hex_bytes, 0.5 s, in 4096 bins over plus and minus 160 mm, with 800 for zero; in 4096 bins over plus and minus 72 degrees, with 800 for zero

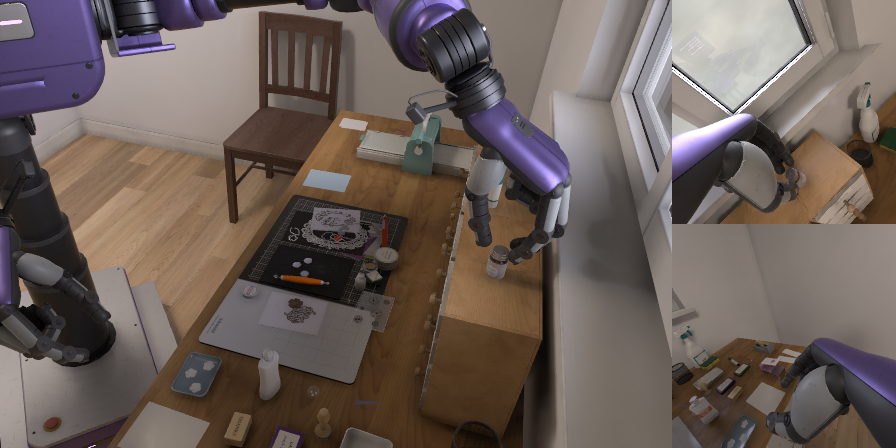R -424 764 649, 73 68 -2, -6 4 -100, 37, tips 27 38 218, 26 126 219, 11 76 130, -17 70 116, -37 68 104. L 306 574 711, -1 100 0, -89 -1 46, 30, tips 25 -53 218, 42 -110 220, 11 -107 219, -17 -73 103, -39 -73 92. Camera 1684, 2 61 79, 100 -4 0

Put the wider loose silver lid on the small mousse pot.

800800800800800800C808008008008008008008008008008008008008008008007FA80067C800800800D248037F08098008117FB80080080080381487A81781D862
